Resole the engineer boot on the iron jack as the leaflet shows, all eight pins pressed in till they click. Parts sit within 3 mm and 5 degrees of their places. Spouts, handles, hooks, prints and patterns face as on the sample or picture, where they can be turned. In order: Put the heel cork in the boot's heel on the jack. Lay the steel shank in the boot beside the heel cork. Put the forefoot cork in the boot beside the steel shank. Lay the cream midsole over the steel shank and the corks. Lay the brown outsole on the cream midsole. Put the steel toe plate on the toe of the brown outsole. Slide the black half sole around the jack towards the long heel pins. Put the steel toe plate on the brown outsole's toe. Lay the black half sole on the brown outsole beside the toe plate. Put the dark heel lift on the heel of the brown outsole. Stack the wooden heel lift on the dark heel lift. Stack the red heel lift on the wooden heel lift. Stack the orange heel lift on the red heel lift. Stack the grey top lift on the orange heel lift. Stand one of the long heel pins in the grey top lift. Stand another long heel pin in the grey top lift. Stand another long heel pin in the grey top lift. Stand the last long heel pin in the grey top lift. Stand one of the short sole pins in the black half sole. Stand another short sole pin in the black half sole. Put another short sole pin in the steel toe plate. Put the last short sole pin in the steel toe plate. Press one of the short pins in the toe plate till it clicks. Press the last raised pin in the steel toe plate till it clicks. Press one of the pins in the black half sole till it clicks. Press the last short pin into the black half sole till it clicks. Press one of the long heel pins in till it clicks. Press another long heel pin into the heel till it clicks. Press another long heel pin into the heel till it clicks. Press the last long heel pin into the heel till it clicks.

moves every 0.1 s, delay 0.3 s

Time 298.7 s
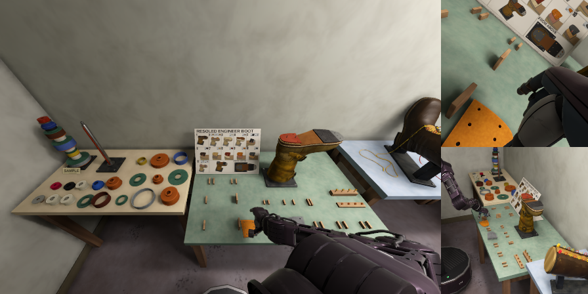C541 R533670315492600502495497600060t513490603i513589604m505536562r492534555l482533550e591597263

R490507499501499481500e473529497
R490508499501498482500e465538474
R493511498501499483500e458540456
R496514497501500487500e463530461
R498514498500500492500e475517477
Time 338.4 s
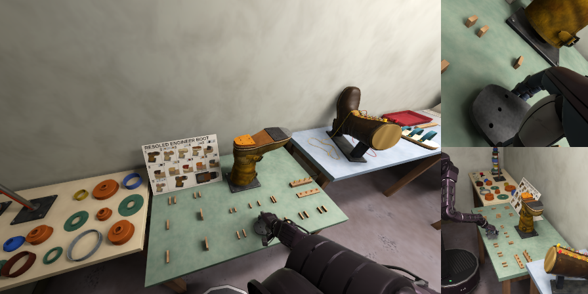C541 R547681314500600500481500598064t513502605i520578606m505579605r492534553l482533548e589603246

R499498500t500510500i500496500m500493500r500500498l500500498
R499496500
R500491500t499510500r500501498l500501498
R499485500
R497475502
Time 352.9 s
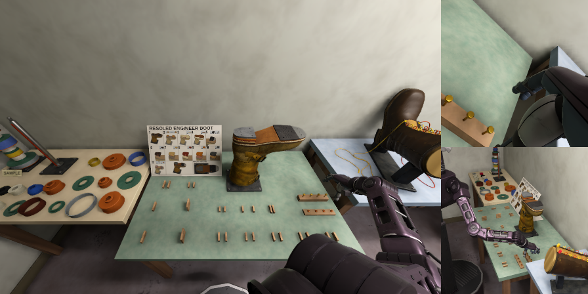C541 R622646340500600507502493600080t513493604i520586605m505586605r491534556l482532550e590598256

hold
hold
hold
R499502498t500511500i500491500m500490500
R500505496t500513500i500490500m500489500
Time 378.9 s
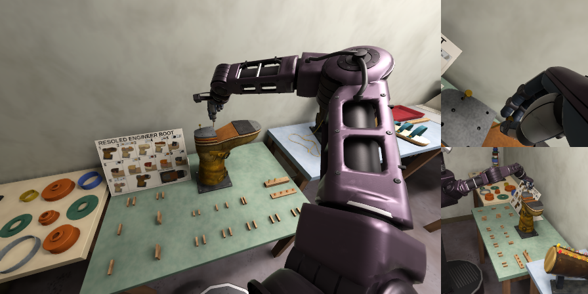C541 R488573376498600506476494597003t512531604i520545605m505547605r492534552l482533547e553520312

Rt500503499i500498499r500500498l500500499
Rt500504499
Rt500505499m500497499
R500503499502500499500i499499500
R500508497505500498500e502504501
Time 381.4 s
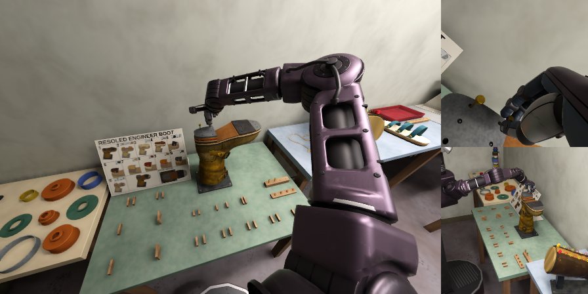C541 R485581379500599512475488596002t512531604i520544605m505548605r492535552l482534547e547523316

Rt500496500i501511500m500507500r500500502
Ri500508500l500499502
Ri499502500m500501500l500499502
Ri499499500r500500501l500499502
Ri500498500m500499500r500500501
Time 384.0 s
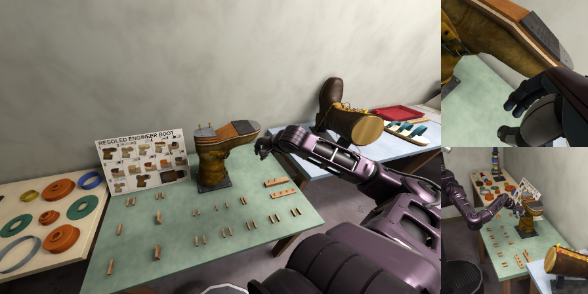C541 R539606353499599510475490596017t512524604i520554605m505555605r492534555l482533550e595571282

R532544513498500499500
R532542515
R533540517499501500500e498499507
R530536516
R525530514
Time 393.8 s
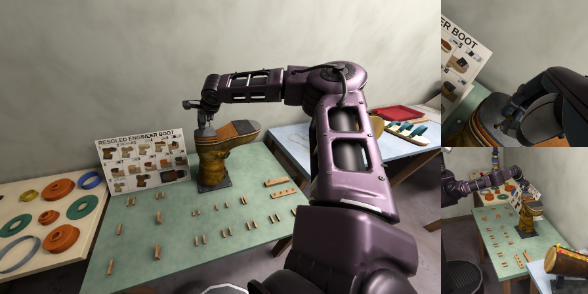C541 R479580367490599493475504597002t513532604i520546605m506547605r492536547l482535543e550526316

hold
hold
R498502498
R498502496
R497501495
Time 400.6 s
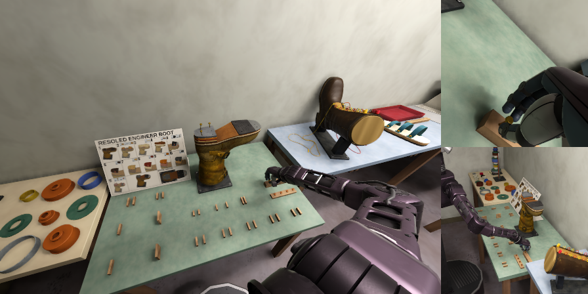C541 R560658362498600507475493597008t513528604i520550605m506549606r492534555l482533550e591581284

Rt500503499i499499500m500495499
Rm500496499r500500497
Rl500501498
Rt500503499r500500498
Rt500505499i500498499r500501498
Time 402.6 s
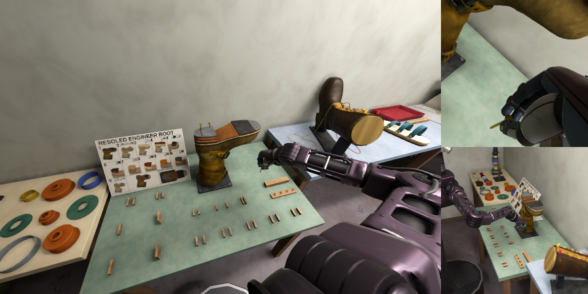C541 R542622355498600507476493597002t513531604i520547605m506546605r492536549l482535544e596567283

R462456494
R461458498
R459460505e471451526
R458462511
R457467518t499506498m499496498r499500499
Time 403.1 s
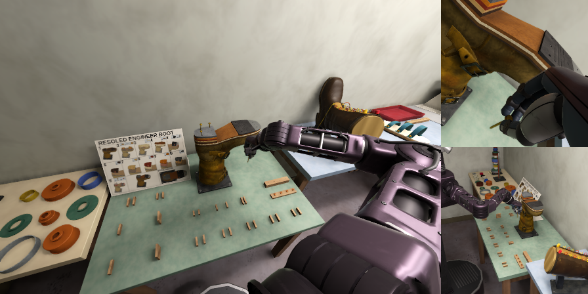C541 R523599350498600507476493597002t513531604i520546605m506546605r492536548l481535543e590552293

R457469522t499505499i499499500r499500500
R457473524r500500501l501500501
R459477524
R469486518
R481494511i500498499
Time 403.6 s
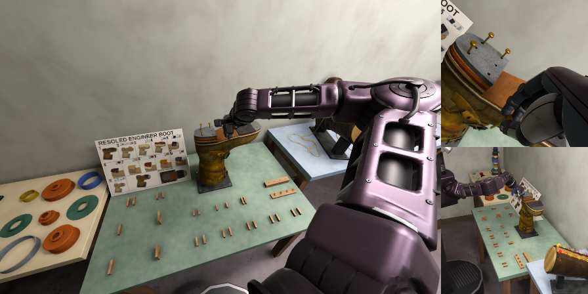C541 R502580357499600506476493597002t513531604i520547605m505546605r491536547l481535543e571528306

R492499505t499504498m500497498
Rt499504499m500497499r500499501l500499501
hold
hold
R500504499499500499500t500506498
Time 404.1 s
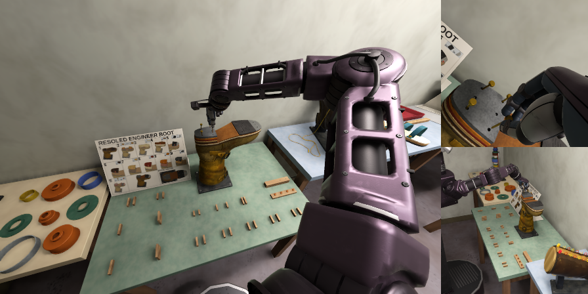C541 R489574366499600506476494597002t513531604i520547605m505546605r492536548l482535544e556520311

R500508499498500499500
R500507499t500505498
Rt499504499
R500500499500500499500m500496498
Rt499505499
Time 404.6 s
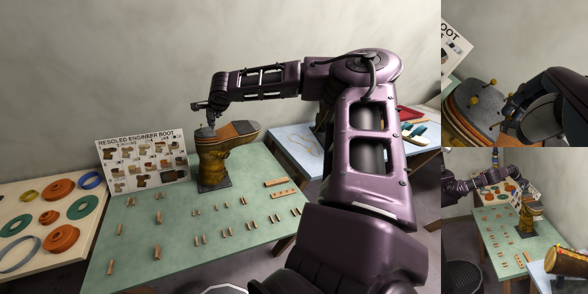C541 R489576366499600505475495597002t513531604i520547605m505546606r492535549l482534545e555521311

hold
R500501499t500505498
R501503500t500504499
R501507500t500503499i499499500m500497499r500500501l500500501
R500513500t500505499
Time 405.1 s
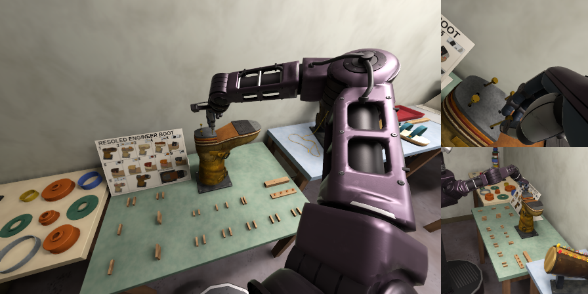C541 R489576366500600505475495597002t512531604i520547605m505546606r492535549l482534545e555521312

R500515499t500507498i499498500m500496499
Rt500503499m500500499r500500499l500500499
Ri500499500m500499500
Rt501499500r499500500l501500500
Ri501500500r500500501l501500501
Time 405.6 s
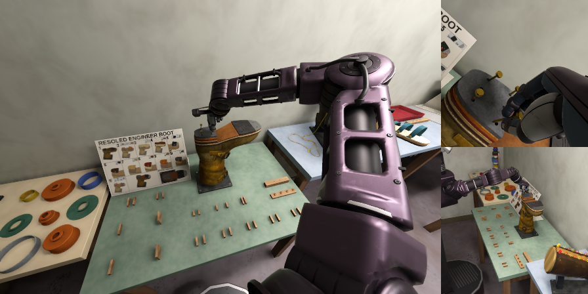C541 R489581366500600505475496597000t513535603i519546605m505543605r492535550l482534546e555522312

Rt501505499i499496499m500502500
Rt501504499i499496498l500500501
hold
Rt501504500i499496499m499501500
Ri499496498m499500499
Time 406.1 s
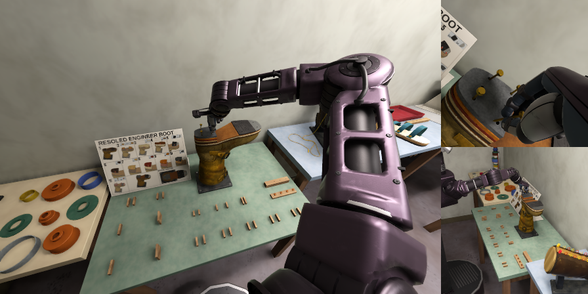C541 R490581366500600505475495597000t513535603i519545605m505543605r492535550l482534546e555522312

Rt501504499m499499499
Rt502506498i499498499m499497498
Rt502505498i499497499m500496498
hold
Rt501501499i499498499m500496498
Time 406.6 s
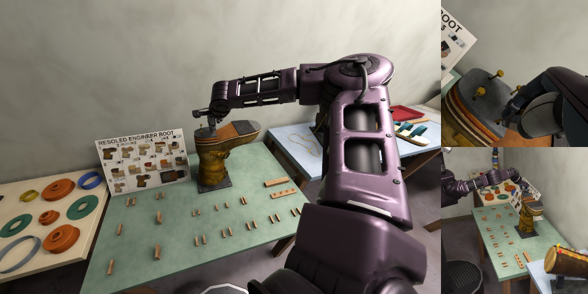C541 R489581366500600505475495597000t513538604i518542604m504545604r492535551l482534546e555522312

Rt501500499m500496498
Rt501499499
Rt502501498m500497498
Rt502504498
Rt502504499m500499499
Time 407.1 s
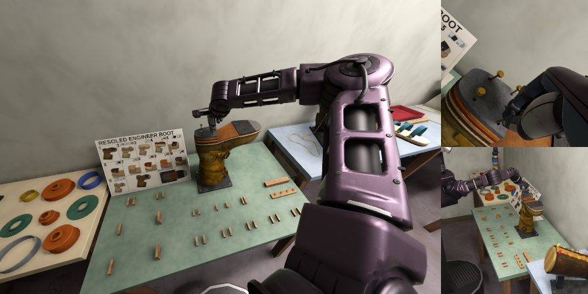C541 R489581366500600505475495597000t513537603i517543604m503543603r492535551l482534546e555522312

Rt501503500m500500499
Rt501503500m500502500
Rm500503501
Ri500498499m500503502
Rm500501501
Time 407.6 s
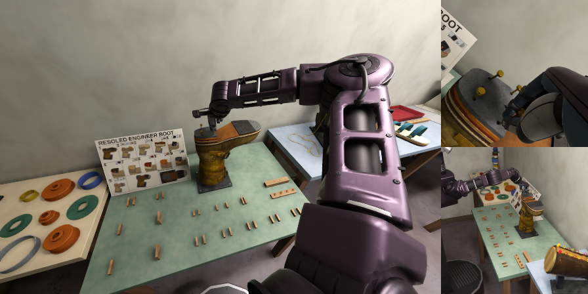C541 R490581366500600505475495597000t513536603i517543604m503541602r492535551l482534546e555523312

Rm501499501
Rm501498500
Rt501503499m500497499
Rm500498499
Rm500499499
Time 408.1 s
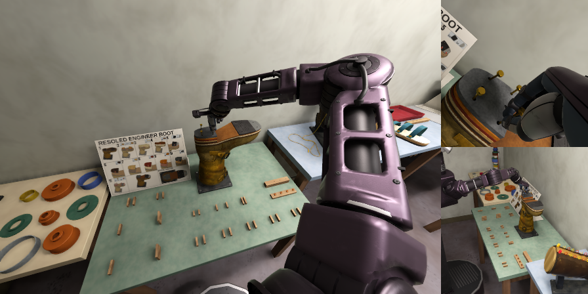C541 R489581366500600505475495597000t513536603i517545604m504544603r492535551l482534546e555523312

hold
R499500499
R498501499
R498502498
R498504497
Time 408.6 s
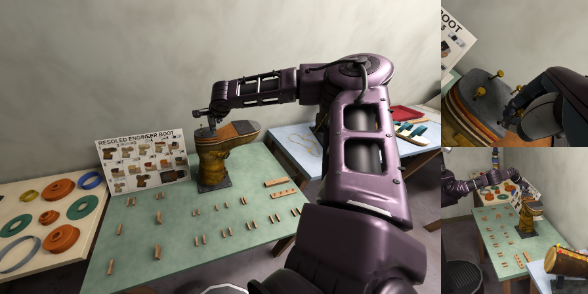C541 R489581366500600505475495597000t513536603i517545604m504542603r492535551l482534546e555523312

R499505497
R499505498e502506502
R499505498
R499504498
R499503498
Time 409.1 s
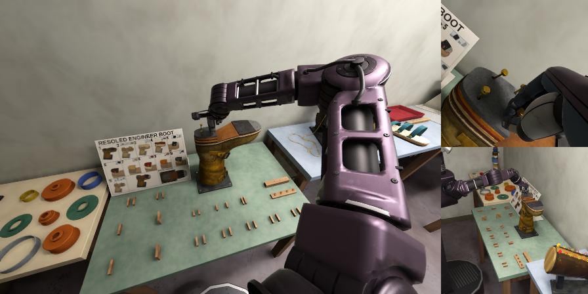C541 R489583366500600505475495597000t513536603i517545604m504542603r492535551l482534546e555523313

hold
hold
hold
hold
Rt499487501i503511501m501513503r500499502l500500502
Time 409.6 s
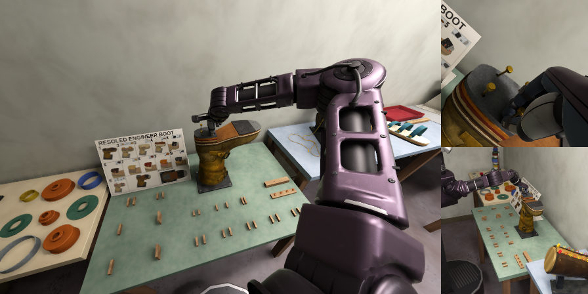C541 R489585366500600505475495597000t513536603i517544604m504542603r492535551l482534546e555524314

R499500500
Ri502510501m501512502
R499499500r500500502l500500501
R499499501i500503500l500500501
hold
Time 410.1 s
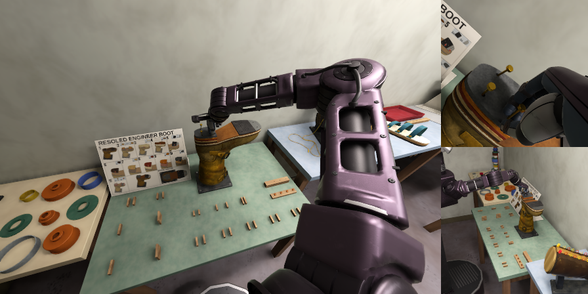C541 R489585366500600505475495597010t513529604i519551605m505551605r492534552l482534548e555524314

Ri500501500r500500502l501499502
Ri500499500
hold
hold
R499490502
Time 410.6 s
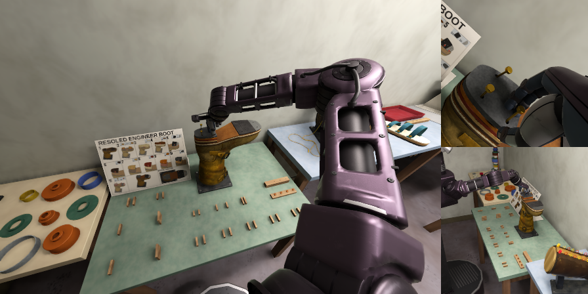C541 R488585366500600505475496597020t512523604i520556605m505556605r492534554l482533549e554524314

R499481505
R499477504
R499479501
R499487499
hold
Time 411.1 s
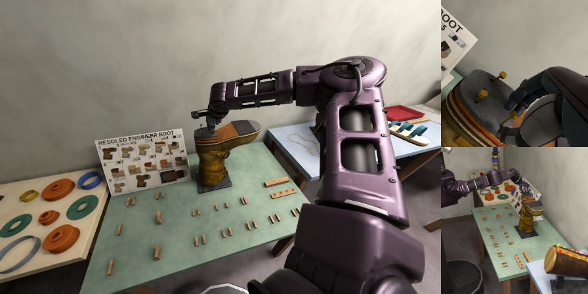C541 R488581367500600505475495597020t512523604i520555605m505556605r492534555l482533550e554523313

hold
hold
R503492497t501503500m500499500
R509486495t501507498i500498499m500497499r500500498l500500498
R522486489t500502500i500500501m500499500r499500500l500500499
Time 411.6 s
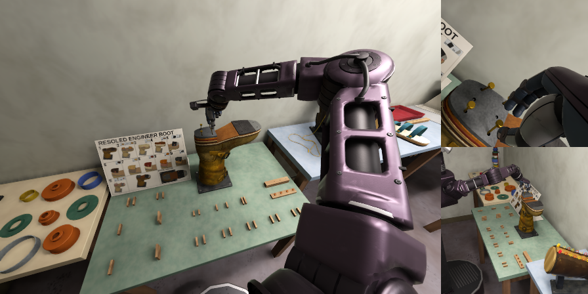C541 R488576368500600505475495597020t512523604i520555605m505556605r492534555l482533550e554521312

R536492484t500505499i500498500m500497499r500500499l500500499
R546502481t500498500i500502500m500500501r500500501l500500501
R549512480500500501500t500497501i500499500
R547522481
R544529483501500500500i500499501
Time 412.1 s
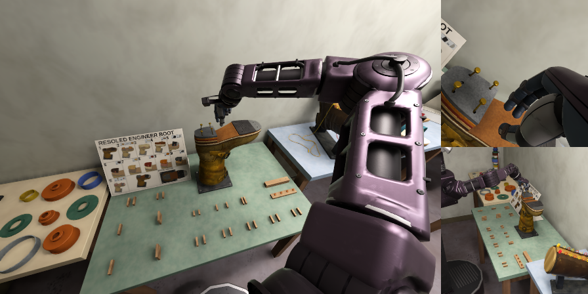C541 R499571364500600505475495597013t513528604i520554605m505553604r492534555l482533549e563521308

R540535486
R539538488500500500500
R538540491
R537541493500500500500e520562469
R537543493e514557466
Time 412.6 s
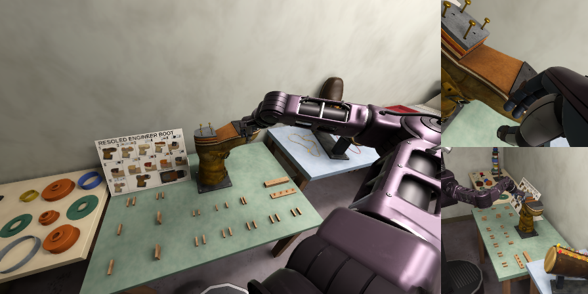C541 R523585355498600506475493597017t513524605i520554606m505554606r492534555l482533550e586542297

R538542494e511549463
R537542496e507539465
R537542497e505531467
R537541498e503524470
R538541498e502519472
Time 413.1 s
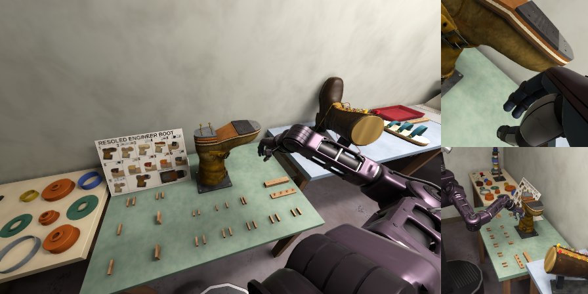C541 R542607352498600506475493597017t513524605i520554606m505554606r492534555l482533550e596572280

R539540499e501514477
R540539499e501510482
R541539500e500507487
R541538501e500504491
R541536501
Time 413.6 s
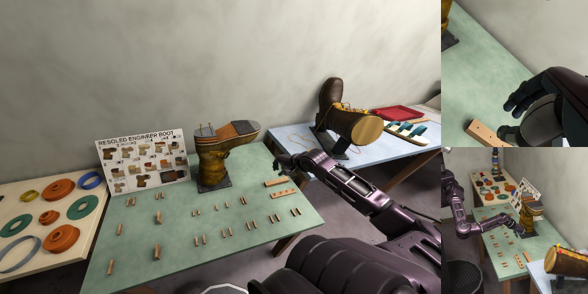C541 R563628351498600506475494597017t513524605i520554606m505554606r492534555l482533550e597584265

R540534501501500499500
R536529502
R529524502
R516520501
R505518500
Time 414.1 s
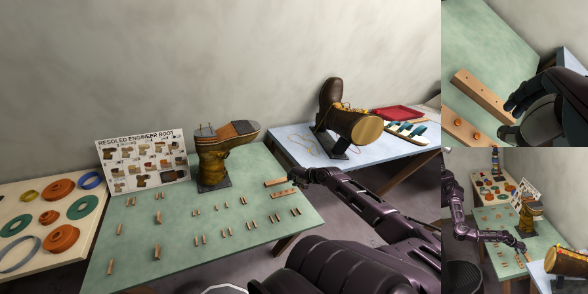C541 R584647351498600507475493597017t513524605i520554606m505554606r492534555l482533550e597587262

R499511500
hold
hold
hold
hold
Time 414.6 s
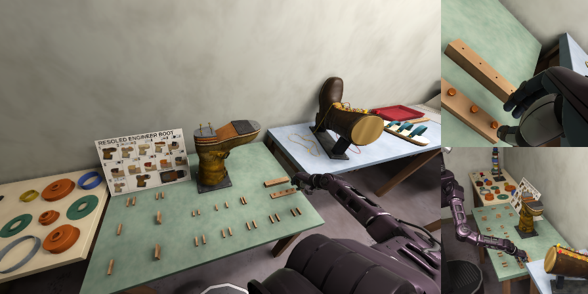C541 R590656351498600507475493597017t513524605i520554606m505554606r492534555l482533550e594591264

hold
hold
R499499501
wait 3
R498509500
R497519500
R498521500
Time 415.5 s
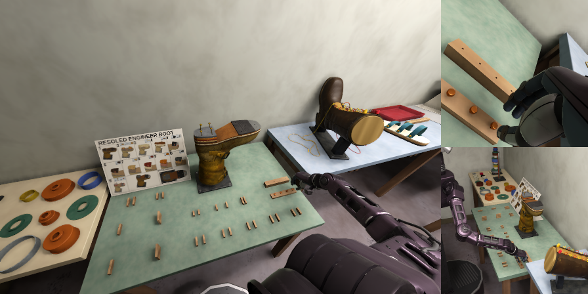C541 R590656352498600507475493597017t513524605i520554606m505554606r492534555l482533550e594591264

R499515500
R499508500
hold
hold
hold
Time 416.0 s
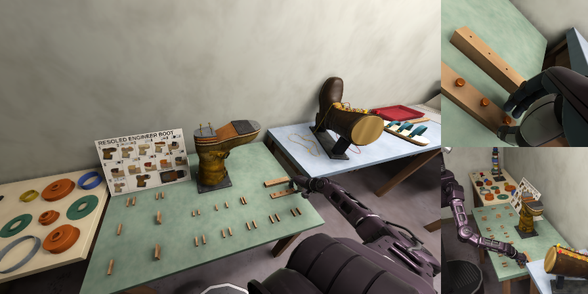C541 R590664352498600507475493597017t513524605i520554606m505554606r492534555l482533550e591596266

hold
R499500499
hold
hold
hold
R499500500
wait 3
Rm500501500
hold
R499501499
hold
hold
R499500501
R500500502
hold
hold
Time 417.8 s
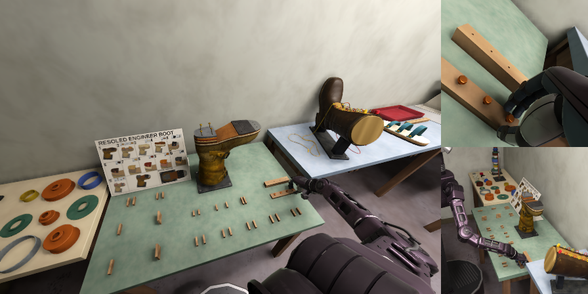C541 R590665352498600507475493597017t513524605i520554606m505554605r492534555l482533550e590597266

R499500500
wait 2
R499499500t500502500i500493500m500495500
hold
R499499500m500495500
Rt500505499i500497499m500498499
Rt500510497i499496497m500497497r500500498l500500498
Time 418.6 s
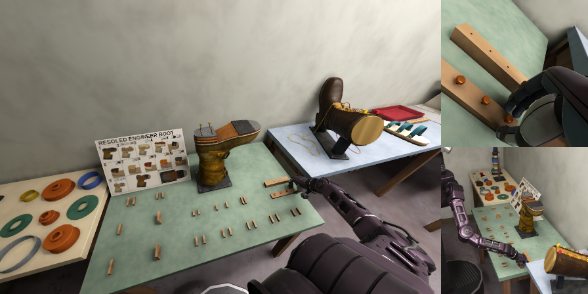C541 R590665352498600507475493597017t513524605i520553606m505554605r492534555l482533550e590597267

Rt500511496i499495497m500496497
Rt500507498i499495498m500497499r500500497l501500498
Ri500499500m500500501r500500499
Rt500501500i500503501m500503501r500500501l501500500
Rt500497501i500507501m500505501l500500501
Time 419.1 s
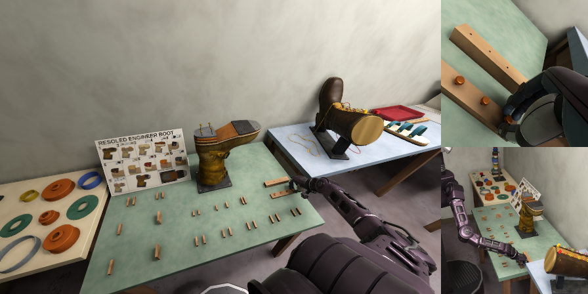C541 R590665352498600507475493597008t513528604i520547604m505550604r492534554l482533549e590597267

Rt500496501i500508501m500505501r500500502
R499499500t500496500l500500501
Rt499496500l500500501
Rl500500501
hold
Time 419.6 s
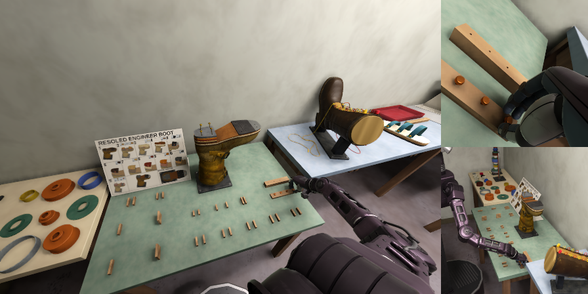C541 R590664353498600507475493597013t513527604i520552605m505553605r492534554l483533549e590597267

Rt500500501
Rt500501500
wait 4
Rt500505500i500494500m500495500
hold
Ri500494500m500494500
Rt500505500i500496500m500496500
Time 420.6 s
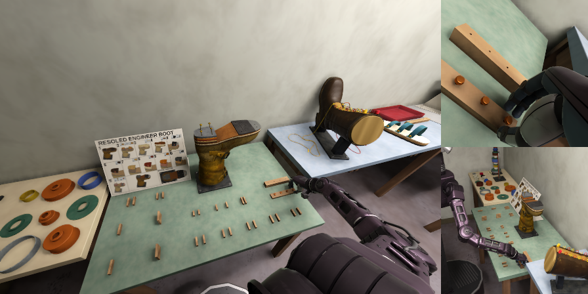C541 R590664352498600507475493597018t512524604i520555606m505554605r492534555l482533550e590597267

Rt501503499i500498499m500499499
Rt501507497i500496498m500498498r500500499l500500499
Rt501508497i499497498m500498498r500500497l500500498
Rl501500498
Rl501500498
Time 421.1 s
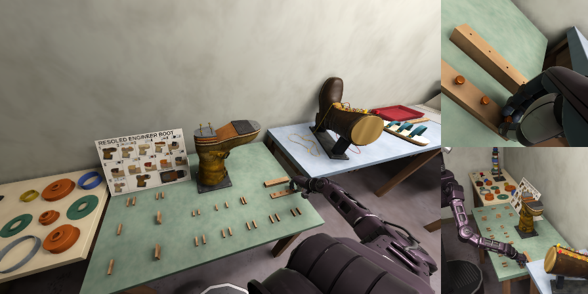C541 R590664352498600507475493597006t512528605i520547605m505548605r492534555l482533550e590597267

Rr500500498l501500498
Rt501508498i500498500m500499500r500500498l500500498
R498498501r500500498l500500498
R498490501r500500498l500500498
R498480502t501509497i500497499m500498499r500500498
R495472504t501507498i499496499m500496499r499500498l500501498
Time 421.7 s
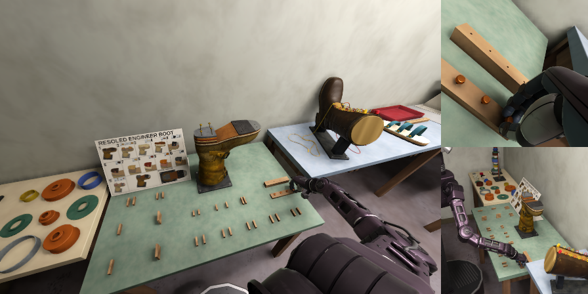C541 R590665352498600507475493597005t512529604i519546604m505547604r492534551l483533546e590597267

R490467507t500503499i499497499m500497499r499501499l500501499
R484461512
R480456516r500502500l500501500
R479452519i500498499e506475515
R478452519
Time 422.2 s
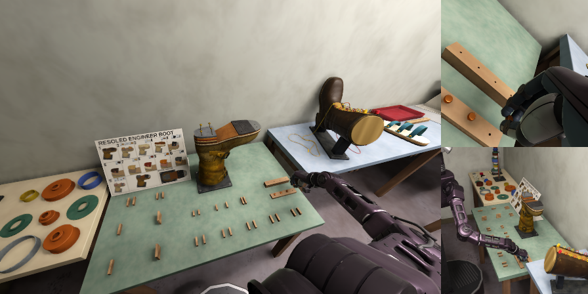C541 R589654354498600507475493597003t513531604i519546605m506547605r492534548l482534544e594590266

R478452519
R478453518
R478452518500500499500
R477452517
R476452518
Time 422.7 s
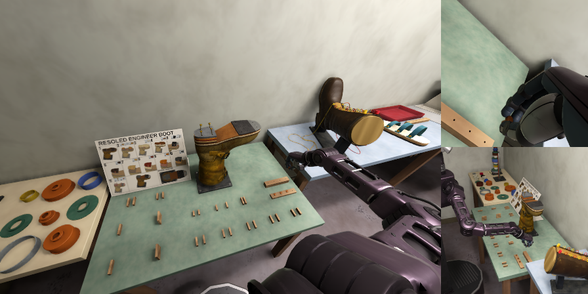C541 R578631363499600507475493597003t513530604i520545605m506546604r492536548l482535544e597579273

R475453518
R475454517
R474454516
R472455516
R469456516
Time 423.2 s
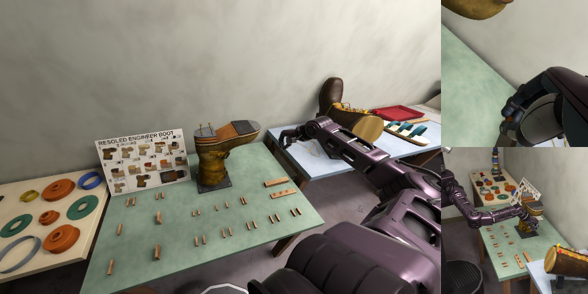C541 R567606373499600507475493597003t513530604i520545605m506546604r492536548l482535544e595566284

R466459516500500501500e480460521
R463462515e476465522
R458469513e473467521
R453475512
R450486510
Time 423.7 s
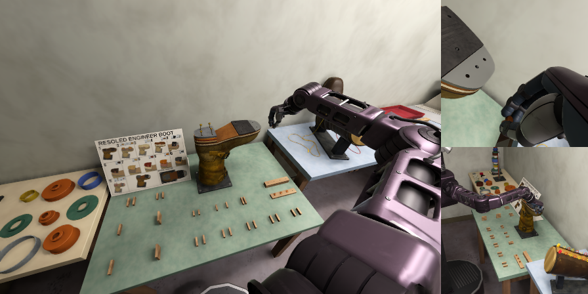C541 R552583382499600507475493597003t513530604i520545605m506546604r492536548l482535544e588545296

R448496509
R450507506
R457514504
R470516501t501505499m499497499
R484514500i499497499
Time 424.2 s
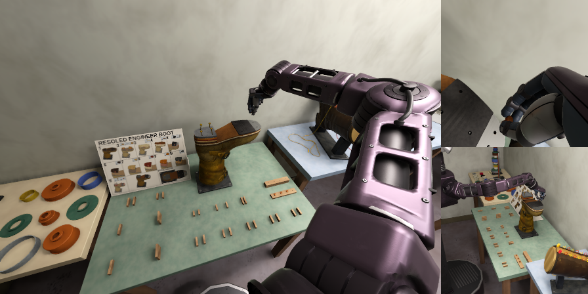C541 R528573388499600506475494597003t513530604i520545605m506546604r492536548l482535544e572530307

R494508499
R498502498
hold
hold
hold
